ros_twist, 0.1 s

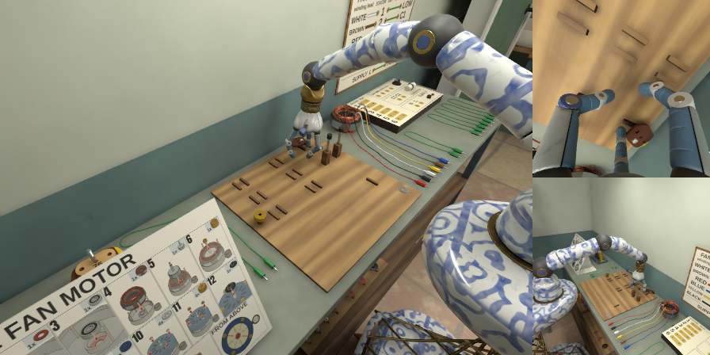R 633 -154 46, -2 11 -99, 98 -20 -5, 69, tips 0 -19 144, 32 18 147, -62 35 149. Base. Camera 271 573 632, 44 -62 -65, -81 -58 0

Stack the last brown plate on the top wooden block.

twist: {linear: {x: 0.000, y: 0.000, z: 0.000}, angular: {x: 0.00, y: 0.00, z: 0.00}}
gripper: {position: 0.066}
thumb: {thumb_x: 0.000, thumb_y: 0.014, thumb_z: -0.003}
index: {index_x: 0.014, index_y: 0.008, index_z: 0.001}
middle: {middle_x: 0.013, middle_y: -0.002, middle_z: 0.006}
cmd_vel: {linear: {x: 0.000, y: 0.000}, angular: {z: 0.00}}
